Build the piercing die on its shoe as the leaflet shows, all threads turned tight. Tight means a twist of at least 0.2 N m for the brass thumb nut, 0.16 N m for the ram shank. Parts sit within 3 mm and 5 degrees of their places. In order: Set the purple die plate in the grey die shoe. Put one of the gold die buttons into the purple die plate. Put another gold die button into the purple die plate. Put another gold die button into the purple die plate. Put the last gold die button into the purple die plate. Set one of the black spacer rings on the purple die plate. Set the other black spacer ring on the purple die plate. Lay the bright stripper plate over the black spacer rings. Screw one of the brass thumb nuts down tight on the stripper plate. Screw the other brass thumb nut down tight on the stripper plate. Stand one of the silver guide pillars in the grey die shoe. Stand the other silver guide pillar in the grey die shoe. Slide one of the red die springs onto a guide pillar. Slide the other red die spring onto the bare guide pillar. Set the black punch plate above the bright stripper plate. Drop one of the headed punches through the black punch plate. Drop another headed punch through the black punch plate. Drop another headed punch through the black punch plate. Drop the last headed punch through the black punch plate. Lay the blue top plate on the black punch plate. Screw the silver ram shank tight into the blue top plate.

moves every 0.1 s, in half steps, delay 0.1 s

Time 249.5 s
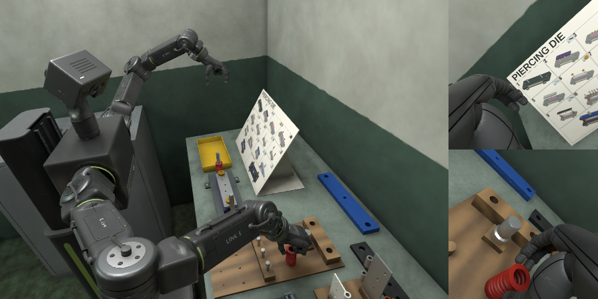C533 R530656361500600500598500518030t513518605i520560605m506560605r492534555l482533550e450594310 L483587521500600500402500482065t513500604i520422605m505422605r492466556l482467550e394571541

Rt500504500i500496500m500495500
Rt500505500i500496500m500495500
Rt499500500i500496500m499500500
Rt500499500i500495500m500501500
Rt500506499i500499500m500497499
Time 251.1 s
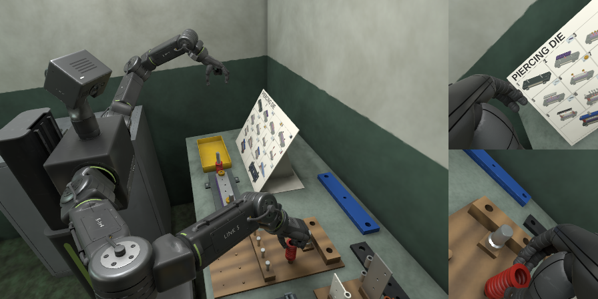C533 R529646362500600500598500518022t513521604i520556605m505556605r492534549l482534544e448592309 L483587521500600500402500482065t513500604i520422605m505422605r492466556l482467550e394571541

R435424564e492472500
R420434578m499492497l500501499e495468504
R413440582r500501499e501464512
R412442585e506466515
R412444585e510460520
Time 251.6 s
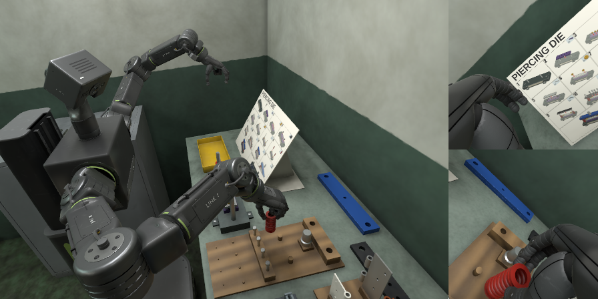C533 R514632377500600500598500518022t513521604i520556605m505556605r492535547l482535543e447586310 L483587521500600500402500482065t513500604i520422605m505422605r492466556l482467550e394571541

R412444585e514456527
R412444585e516446535
R413446582e510428543
R418452579502498501500e503418549
R436474559e497428542
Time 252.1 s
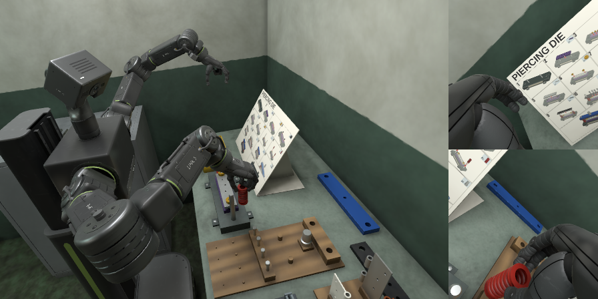C533 R497621394501600500598500518022t513521604i520556605m505556605r492535547l482535543e449574317 L483587521500600500402500482065t513500604i520422605m505422605r492466556l482467550e394571541

R455496540
R476508519
R490508509500500500500
hold
R496502501
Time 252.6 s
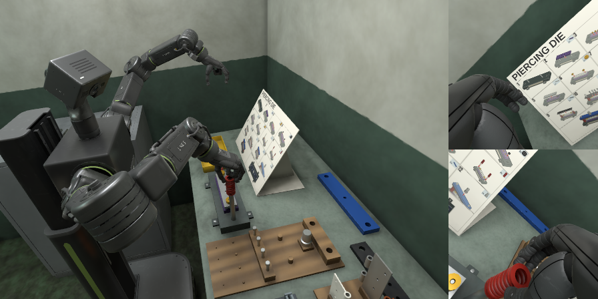C533 R491621399500600500598500519022t513521604i520556605m505556605r492535547l482535543e450568321 L483587521500600500402500482065t513500604i520422605m505422605r492466556l482467550e394571541

hold
hold
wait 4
R499498496
hold
hold
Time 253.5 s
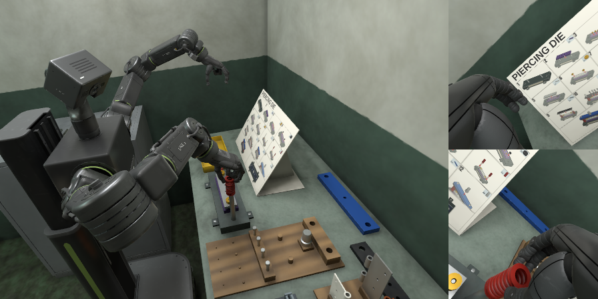C533 R491621399500600500598500519022t513521604i520556605m505556605r492535547l482535543e449568321 L483587521500600500402500482065t513500604i520422605m505422605r492466556l482467550e394571541

hold
Rt500513497r499501500
hold
hold
R496502501497500497500
R495504504495500495500
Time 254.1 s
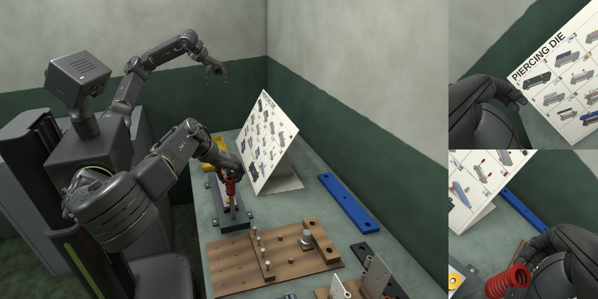C533 R491621399500600500598500519022t513521604i520556605m505556605r491536547l482535543e450568321 L483587521500600500402500482065t513500604i520422605m505422605r492466556l482467550e394571541

R495506504
R496506501
R498508499
R498512499
R498524499
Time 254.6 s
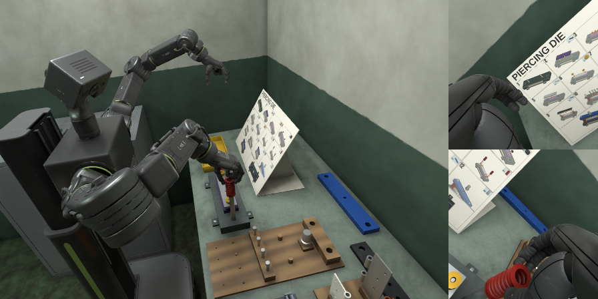C533 R491623399502600498598498519022t513521604i520556605m505556605r491536547l482535543e451568322 L483587521500600500402500482065t513500604i520422605m505422605r492466556l482467550e394571541

R498536499
R498548499
R499554498e516516506
R498560499
R498560499
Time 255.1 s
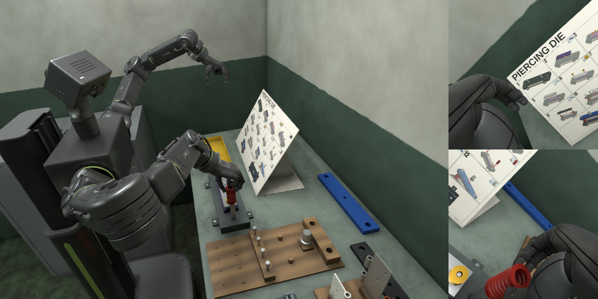C533 R491633399502600498598498518022t513521604i520556605m505556605r491536547l482535543e453571323 L483587521500600500402500482065t513500604i520422605m505422605r492466556l482467550e394571541

R498560499
R498560501
R498560499
R498558499e522524511
R498548499e517518510
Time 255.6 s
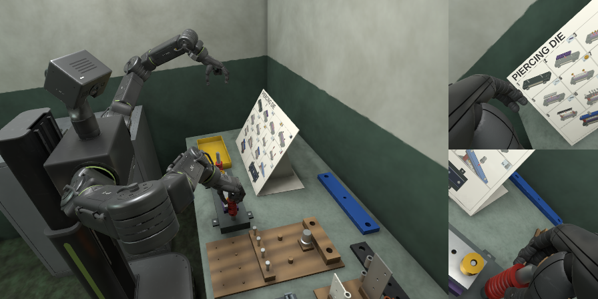C533 R491646399502600498598498519022t513521604i520556605m505556605r491536547l482535543e458577325 L483587521500600500402500482065t513500604i520422605m505422605r492466556l482467550e394571541

R498536499
hold
R498508499
hold
hold
Rt500510498i499495499m500494498
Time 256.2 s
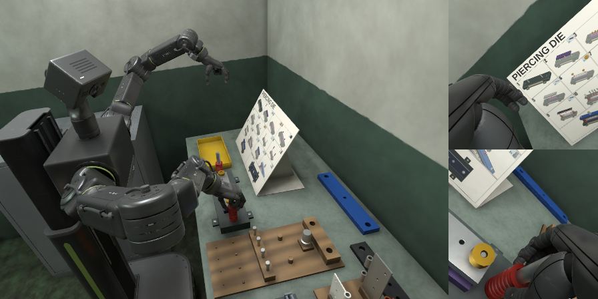C533 R491650399502600498598498519024t512520604i520556605m505556605r491536547l482535543e460578325 L483587521500600500402500482065t513500604i520422605m505422605r492466556l482467550e394571541

R499498498t500503499i500498499m500498499
Rt500499500i500501500m500501500
R498494499t500499500m500501500
R498476499t500499500i500502500m500502500
R498450501t500498500i500503500m500502500
R498416501t500495500i500506500m500507500r500499501l500499501
R498396499t500493500i500508500m500509500r500500503e463454487
R498400499r500498505l500498504
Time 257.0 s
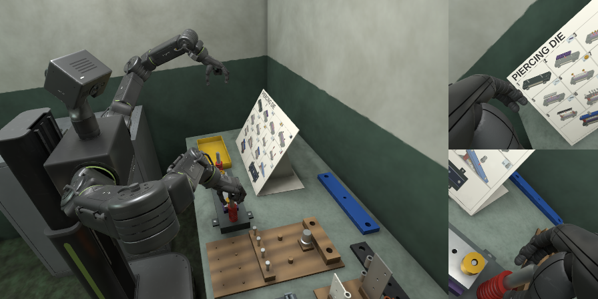C533 R491639400502600498598498519035t512515605i520563605m505563605r491535548l482534543e456574324 L483587521500600500402500482065t513500604i520422605m505422605r492466556l482467550e394571541

R498420499r500499503
R498450501r500498503
Rr500499503l500501503
hold
hold
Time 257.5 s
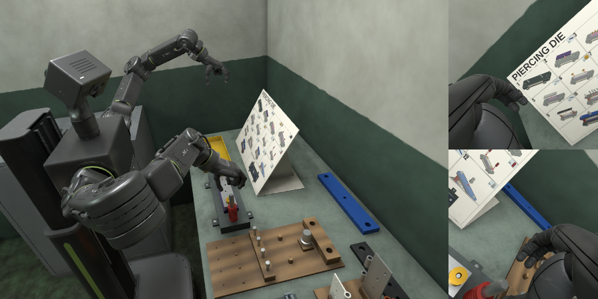C533 R491629400502600498598498519042t512512604i520566605m505567605r491533554l481534548e452569323 L483587521500600500402500482065t513500604i520422605m505422605r492466556l482467550e394571541

Rr500500502l501500501
hold
B504499500
Rl500499501 B514498501
B524496503
B528496503
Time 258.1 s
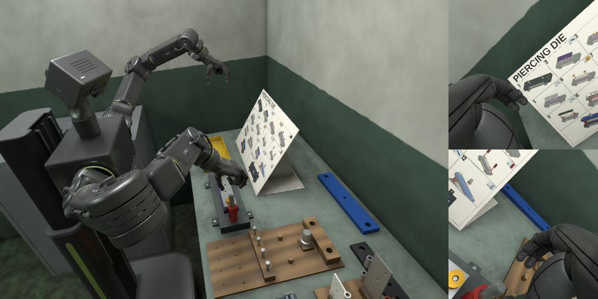C533 R495628400503600498598498519042t512512604i520566605m505567605r491533556l482533550e458570323 L487586522500600500402500482065t513500604i520422605m505422605r492466556l482467550e399571541

B521497502
hold
hold
hold
hold
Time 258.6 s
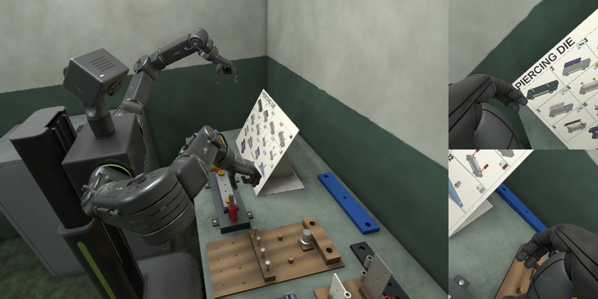C533 R500628401503600498598498519042t512512604i520566605m505567605r491533556l482533550e463569323 L492586522500600500402500481065t513500604i520422605m505422605r492466556l482467550e403571542

hold
hold
hold
hold
hold
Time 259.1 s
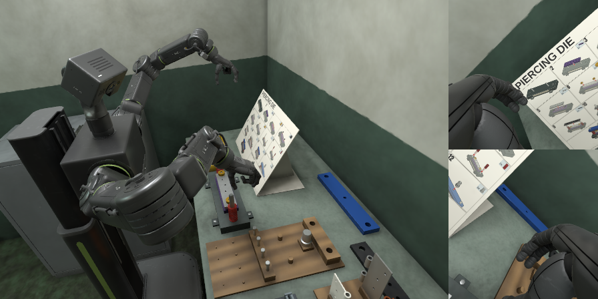C533 R501629401502600498598498519042t512512604i520566605m505567605r491533556l482533550e463569324 L493587522500600500402500481065t513500604i520422605m505422605r492466556l482467550e404571541

Rt511505501i501508500m500502501
Rt533522495i501522498m500518502r500500513l501499503
Rt544541482i502541487m500536497r498517537l498505523
Rt534555468i502543479m499550485r494558542l490532537
Rt505557461i501530480m499539484r494585515l480560524
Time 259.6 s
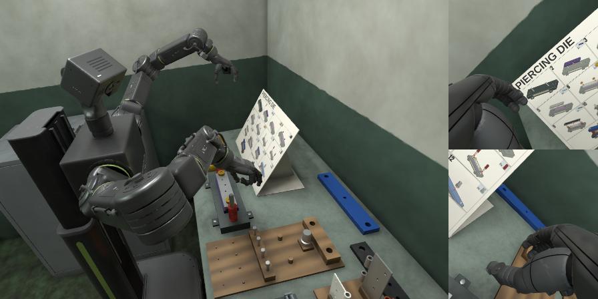C533 R501629401502600498598498519044t552538596i521597599m505593606r491538582l485534564e463570324 L493587522500600500402500481065t513500604i520422605m505422605r492466556l482467550e404571541

Rt489540471i500514488m499522487r496568493l485564499
Rt488520485i500506494m499508494l495538489
Rt493505498i498495505m499498501r500507494l501515490
Rt498490507i493471521m499471513r501486508l501500500
Rt492477512i492442525m500429504r503446512l505472511
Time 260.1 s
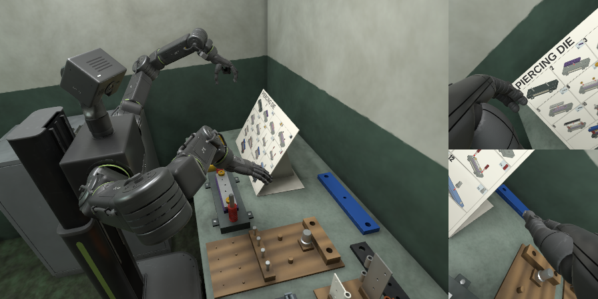C533 R501629401502600498598498519017t548585565i520611591m503616596r486614589l466599576e463569324 L493587522500600500402500481065t513500604i520422605m505422605r492466556l482467550e404571541

Rt483466509i495432515m502421475r505422486l512440499
Rt473461498i499448503m502446463r505437459l514440476
Rm502480466r503469461l507463465
Rt487485496i500491498l504489477
Rt495494498i500496499r501499494l503499492
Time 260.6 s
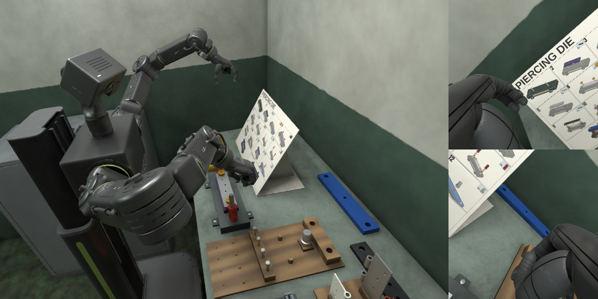C533 R501629401502600498598498519000t522541570i514543606m505537566r491534561l480533557e463569324 L493587522500600500402500481065t513500604i520422605m505422605r492466556l482467550e404571541

R499500498t498498499i500499500r500500496l501500496
R511504493500502500500i500498499
R527508486500504500500t499499499
R553516475500506500500t499499499
R578522466502510499500
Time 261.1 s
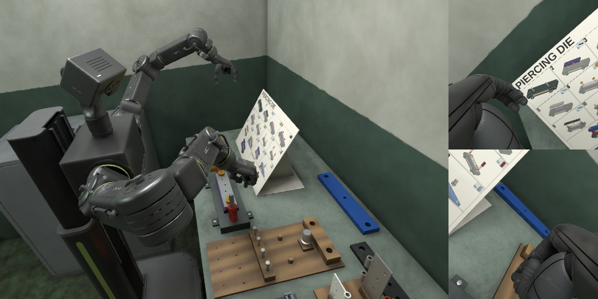C533 R505630399502600497598499518000t519537568i515539604m505537562r492533556l481532551e464571323 L493587522500600500402500481065t513500604i520422605m505422605r492466556l482467550e404571541

R600528456502512499500t499500500i500501500
R613532451502514499500i500501500e517526502
R618534447502516499500i500501500e522532504
R620534447500516500500i500501500e527538509
R620534447502516499500i500501500
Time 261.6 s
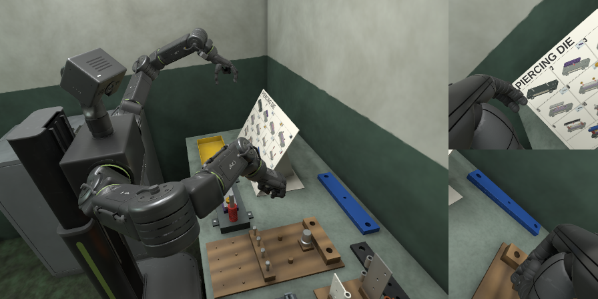C533 R527637390501600499600500508000t518537568i515538604m505537562r492533556l481532551e467578323 L493587522500600500402500481065t513500604i520422605m505422605r492466556l482467550e404571541

R620534447501516498500i499503501
R620534447501516498500
R622534446499516498500i500501501
R622534446499516498500i500501500
R620534447501516498500i500501500e544532554
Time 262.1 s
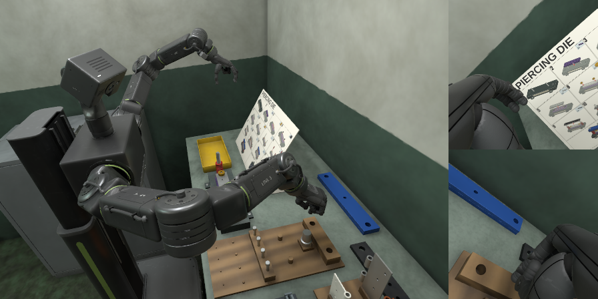C533 R553644379499600499600500497000t518537568i515539604m505537562r492533556l481532551e475585329 L493587522500600500402500481065t513500604i520422605m505422605r492466556l482467550e404571541

R620534447501516498500e546536564
R619532449501516498500i500499500
R610528454501514498500
R595526460501512498500i500499500
R571518470i500501500
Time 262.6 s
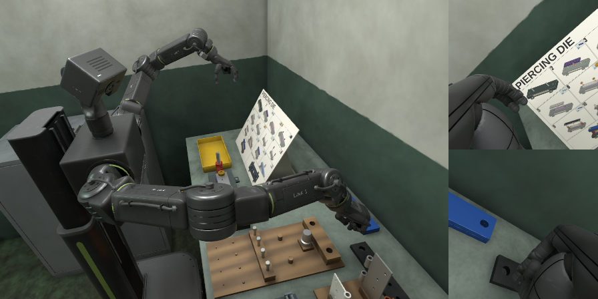C533 R576651369499600500599501487000t518537568i515539604m505537562r492533556l481532551e484594343 L493587522500600500402500481065t513500604i520422605m505422605r492466556l482467550e403571542

R546514479499506496500
R524506489499504496500
hold
Ri500501501
hold
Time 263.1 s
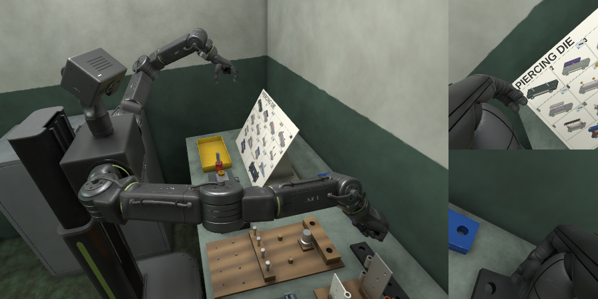C533 R583653366500600500599500484000t518537568i515538604m505537562r492533556l481532551e487599350 L493587522500600500402500481065t513500604i520422605m505422605r492466556l482467550e403571542

hold
R498500501500500500500i499501500
R498502501
R498502501
hold
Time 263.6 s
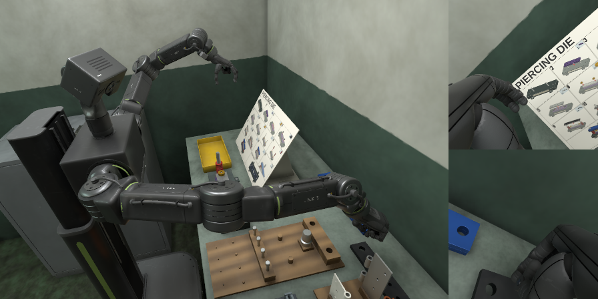C533 R583653367500600500599500484000t518537568i515540604m505537562r492533556l481532551e487599351 L493587522500600500402500481065t513500604i520422605m505422605r492466556l482467550e403571542

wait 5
R496498499
hold
hold
hold
R496514499
R498532499
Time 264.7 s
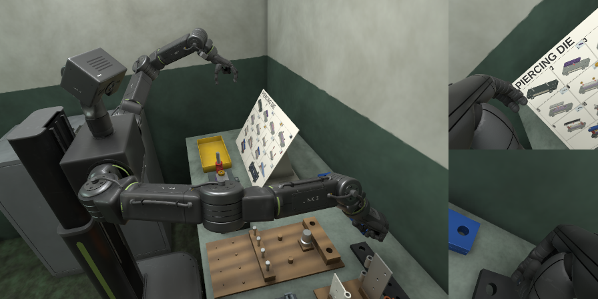C533 R583653367500600500599500484000t518537568i515540604m505537562r492533556l481532551e487599351 L493587522500600500402500481065t513500604i520422605m505422605r492466556l482467550e403571542

R498552499501500502500
R498564501
R496562501
R496552499
R496534499
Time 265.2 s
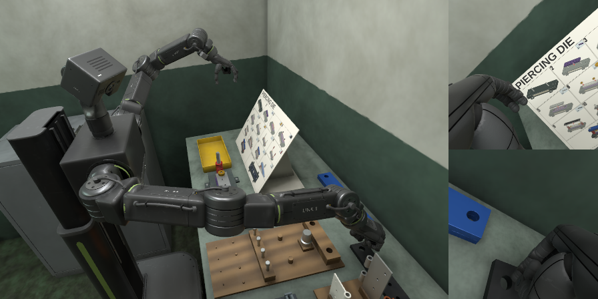C533 R583665367499600500599501484000t518537568i515540604m505537562r492533556l481532551e488606353 L493587522500600500402500481065t513500604i520422605m505422605r492466556l482467550e403571542

R496520499
R496510499
hold
R498502499
hold
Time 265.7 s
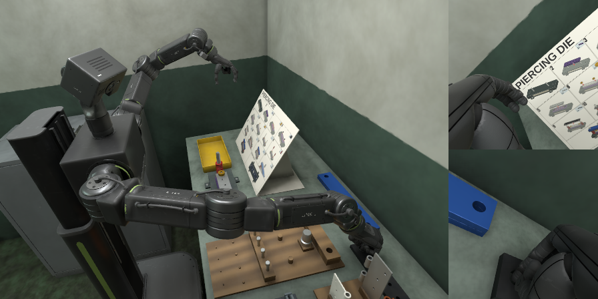C533 R583668367499600500599501484000t518537568i515540604m505537562r492533556l481532551e488608354 L493587522500600500402500481065t513500604i520422605m505422605r492466556l482467550e403571542

hold
hold
R496480499
R496462499
R496438499e498462492 Le504500499
R496428499
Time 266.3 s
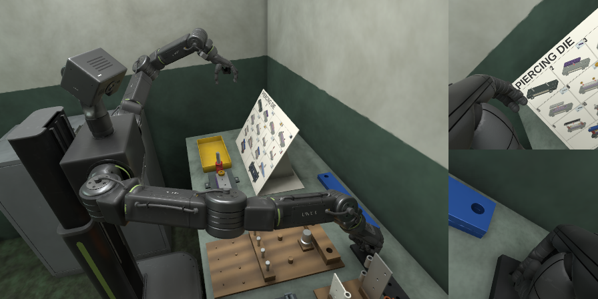C533 R583665367499600500599501484000t518537568i515540604m505537562r492533556l481532551e488605352 L493587522500600500402500481065t513500604i520422605m505422605r492466556l482467550e403571542

R496428499
R496440499
R496462499
hold
hold
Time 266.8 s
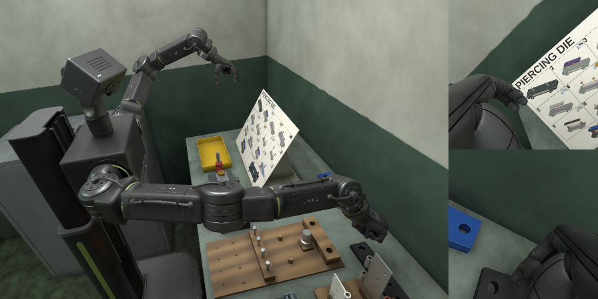C533 R583653367499600500599501484000t518537568i515540604m505537562r492533556l481532551e487599351 L493587522500600500402500481065t513500604i520422605m505422605r492466556l482467550e404571541

hold
hold
R498514501499500498500
R498532501
R498554501
R498564499
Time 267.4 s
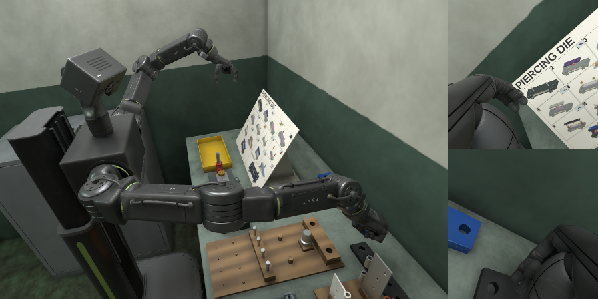C533 R583655367500600500599500484000t518537568i515540604m505537562r492533556l481532551e487600351 L493587522500600500402500481065t513500604i520422605m505422605r492466556l482467550e404571541

R498562499
R498552499
R498534499
R496522501
R496510499
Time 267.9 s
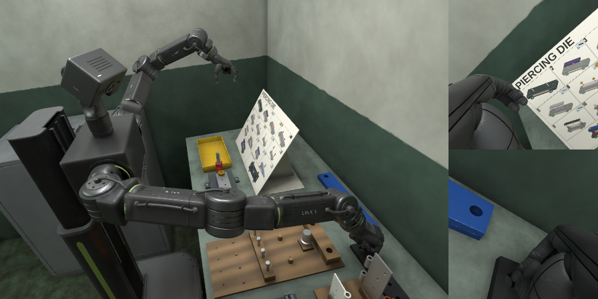C533 R583667367500600500599500484000t518537568i515540604m505537562r492533556l481532551e488608353 L493587522500600500402500481065t513500604i520422605m505422605r492466556l482467550e404571542

hold
hold
R498500499
hold
hold
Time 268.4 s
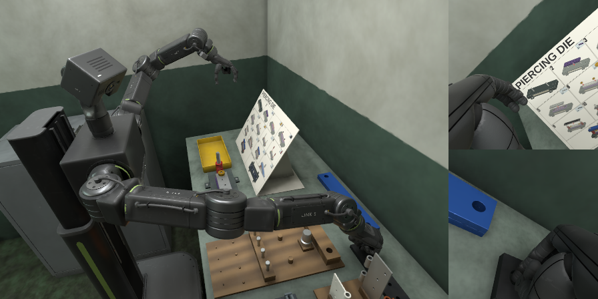C533 R583668367500600500599500484000t518537568i515540604m505537562r492533556l481532551e488608354 L493587522500600500402500481065t513500604i520422605m505422605r492466556l482467550e404571542

Ri500502501
hold
R496488499
R496472501i500501500
R498450501
R496432499e501462496
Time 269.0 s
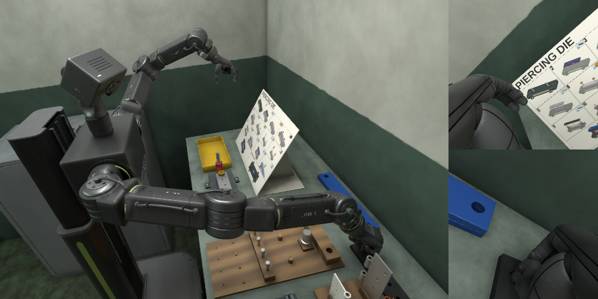C533 R583666367500600500599500484000t518537568i515540605m505537562r492533556l481532551e488606353 L493587522500600500402500481065t513500604i520422605m505422605r492466556l482467550e404571541

R496426499i500499500
R496434499i500498499
R496452499i500498500
R496472499i500501500
Ri500501501
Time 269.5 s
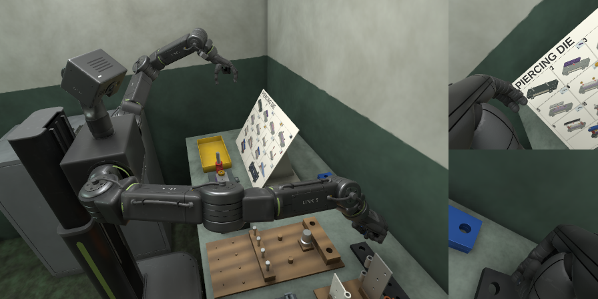C533 R583654367500600500599500484000t518537568i515539604m505536562r492533556l481532551e487599351 L493587522500600500402500481065t513500604i520422605m505422605r492466556l482467550e404571541

hold
Ri500499500
Ri499500500
R498502499i499500500
R498516499
R498532499
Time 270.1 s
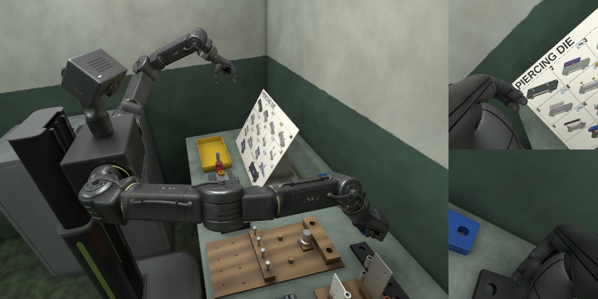C533 R583653367500600500599500484000t518537568i514540605m505537562r492533556l481532551e487599351 L493587522500600500402500481065t513500604i520422605m505422605r492466556l482467550e404571541

R498552499
R496564499
R496564499
R496552499500500500500
R498534499
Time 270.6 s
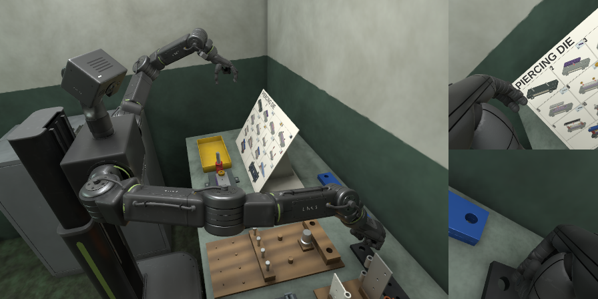C533 R583664367500600500599500484000t518537568i514540605m505537562r492533556l481532551e488606353 L493587522500600500402500481065t513500604i520422605m505422605r492466556l482467550e404571541

R496522499
R498510499
R496506499
hold
hold
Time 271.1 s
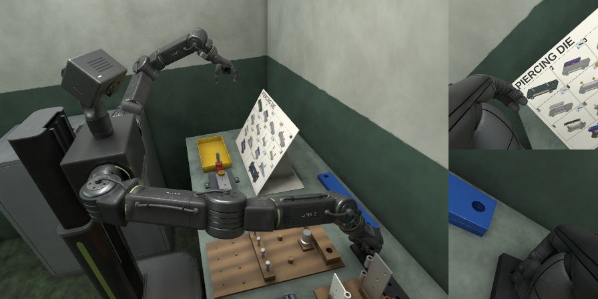C533 R583668367500600500599500484000t518537568i514540605m505537562r492533556l481532551e488608353 L493587522500600500402500481065t513500604i520422605m505422605r492466556l482467550e404571541

hold
hold
R498480499
R498462499
R498438499
R496426499e501458496
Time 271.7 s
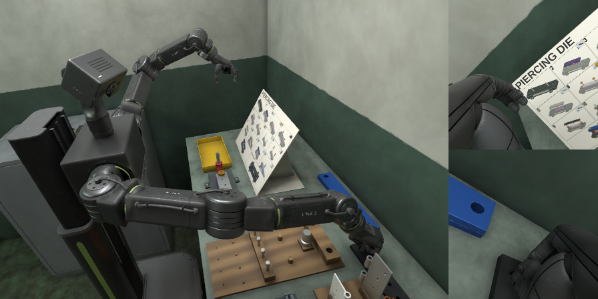C533 R583665366500600500599500484000t518537568i514540605m505536562r492533556l481532551e488606352 L493587522500600500402500481065t513500604i520422605m505422605r492466556l482467550e404571541

R496428501
R496440501
R496462501
hold
hold
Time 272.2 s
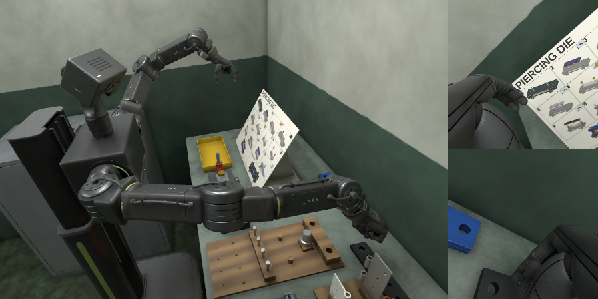C533 R583653367500600500599500484000t518537568i514540605m505537562r492533556l481532551e487599351 L493587522500600500402500481065t513500604i520422605m505422605r492466556l482467550e404571541

hold
hold
R498514499
R498532499
R496554499
R496564499
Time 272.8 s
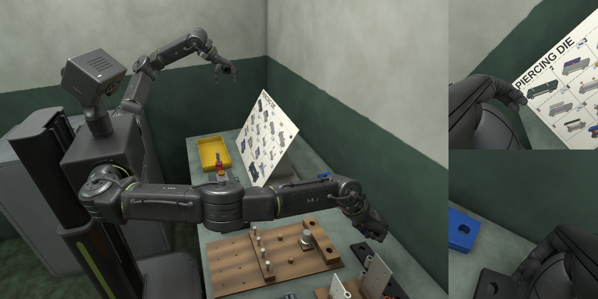C533 R583656367500600500599500484000t518537568i514540605m505537562r492533556l481532551e487602352 L493587522500600500402500481065t513500604i520422605m505422605r492466556l482467550e404571541

R496562499
R498550499
R498534499
R496522499
R496510499
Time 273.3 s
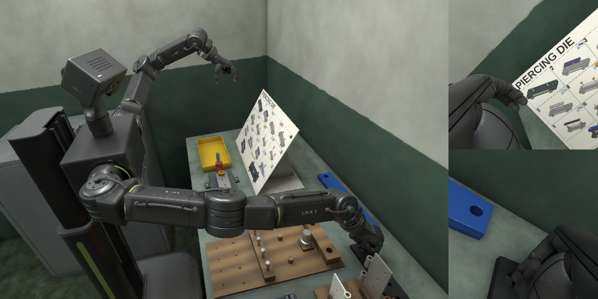C533 R583667367500600500599500484000t518537568i514540605m505537562r492533556l481532551e488608353 L493587522500600500402500481065t513500604i520422605m505422605r492466556l482467550e404571541

hold
R496502499
hold
hold
R498498499
